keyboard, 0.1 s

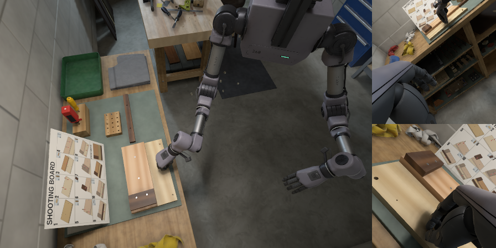R -80 1061 340, 0 100 0, -87 0 -49, 0, tips 15 39 124, 21 53 125, 5 52 125, -12 43 56, -28 40 51. L 532 948 250, 0 100 0, 97 0 24, 88, tips 15 5 124, 25 -98 126, 5 -98 125, -15 -99 122, -38 -94 107. Base. Camera 1109, 2 87 49, 100 -2 0

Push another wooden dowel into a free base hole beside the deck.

-
